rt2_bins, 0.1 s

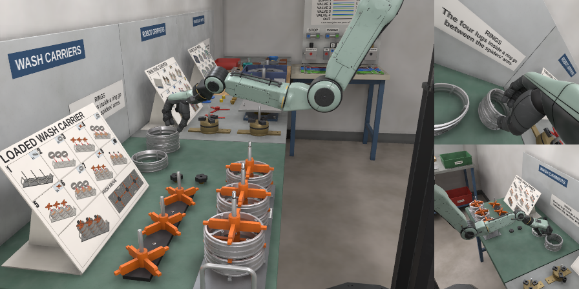R 751 -146 115, 27 -15 -95, 82 -48 31, 32, tips 19 31 148, 31 82 150, 8 82 150, -14 48 80. Base. Camera 369 1184 543, 16 -92 -35, -99 -16 -2

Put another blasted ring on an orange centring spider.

0 131 125 125 127 127 125 184 128 128 128 128 128 128 128 128 128 128 128 128 128 128 128
